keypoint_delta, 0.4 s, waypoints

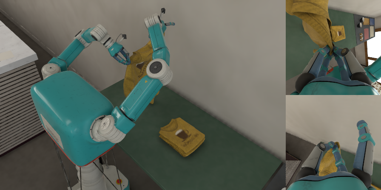R 101 635 1260, 26 59 77, 41 65 -64, 0, tips 0 -5 124, 75 0 122, 0 3 127, -75 0 122. L -86 729 1083, 68 71 -21, 72 -70 -4, 0, tips 0 5 124, 9 0 126, 0 -8 126, -5 0 125. Base. Camera 1929, -1 67 74, 100 1 0

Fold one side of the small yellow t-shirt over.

R501524517474500504478499507t500527479i501500500m500458463r499500500 L482463526483506471480504469t500472478i460500462m500540464r536500465 B500500500
